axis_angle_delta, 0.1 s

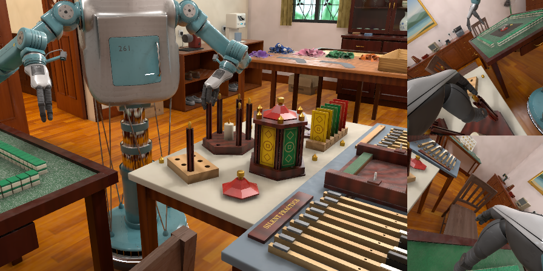R 474 -346 230, 0 0 -100, 100 0 0, 96, tips 15 -12 123, 21 106 124, 4 106 125. L 382 208 166, -17 -12 -98, -57 82 0, 22, tips 15 -21 125, 15 -73 125, 6 -44 71. Base. Camera 1648 -318 544, -87 35 -34, 37 93 -1

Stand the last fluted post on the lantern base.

left position: 0.0 0.0 1.1; gripper: 2.9; thumb: 0.0 0.5 0.0; index: 0.0 -0.4 0.0; middle: 0.0 0.0 0.2
base: 0.0 0.0 0.0
